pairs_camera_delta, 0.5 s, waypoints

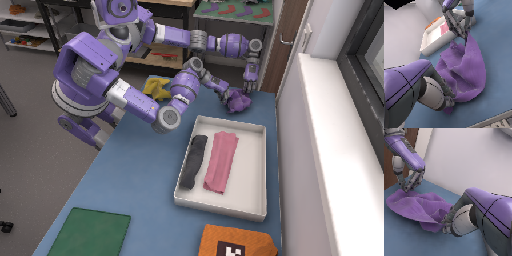R 147 -143 1174, 22 63 74, 93 9 -36, 0, tips 13 41 125, 22 49 125, 3 49 126, -13 47 121. L 281 -196 1282, -4 76 64, 12 -64 76, 0, tips 13 -38 125, 21 -48 125, 4 -47 125, -12 -47 122. Base. Camera 762, 3 -72 -69

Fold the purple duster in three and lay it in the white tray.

R: position x=-3 y=+0 z=-22 rotation rx=-0.4 ry=+1.1 rz=-1.9 thumb thumb_x=+8 thumb_y=+40 thumb_z=-23 index index_x=-4 index_y=-23 index_z=-12 middle middle_x=+2 middle_y=-14 middle_z=-8 ring ring_x=+0 ring_y=+0 ring_z=+0 | L: position x=-6 y=-21 z=-23 rotation rx=-0.2 ry=-3.9 rz=-4.3 thumb thumb_x=+7 thumb_y=-41 thumb_z=-22 index index_x=-3 index_y=+23 index_z=-12 middle middle_x=+2 middle_y=+12 middle_z=-7 ring ring_x=+0 ring_y=+0 ring_z=+0
